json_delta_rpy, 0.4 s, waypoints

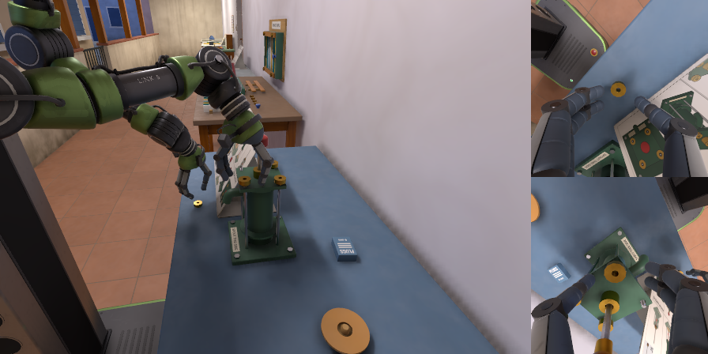R 443 -25 951, 0 0 -100, -86 51 0, 69, tips 0 -43 146, 12 43 146, -12 43 147. L 311 210 784, 0 0 -100, 78 63 0, 41, tips 0 30 146, 12 -29 147, -12 -29 147. Base. Camera 378 -580 1259, 18 86 -49, 98 -20 1

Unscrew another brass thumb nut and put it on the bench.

{"right": {"position": {"x": 1.5, "y": -11.9, "z": -0.5}, "rotation": {"roll": 0.0, "pitch": -0.1, "yaw": 0.0}, "grip": 0.56, "thumb": {"thumb_x": 0.0, "thumb_y": -0.4, "thumb_z": 0.0}, "index": {"index_x": 0.0, "index_y": -0.4, "index_z": -0.3}, "middle": {"middle_x": 0.0, "middle_y": 0.3, "middle_z": 0.0}}, "left": {"position": {"x": -0.1, "y": 0.0, "z": 0.1}, "thumb": {"thumb_x": 0.0, "thumb_y": -0.5, "thumb_z": -0.8}, "index": {"index_x": 0.0, "index_y": -0.1, "index_z": -0.1}, "middle": {"middle_x": 0.0, "middle_y": -0.1, "middle_z": -0.1}}, "base": {"forward": 0.3, "left": 0.0, "turn_left": 0.0}}
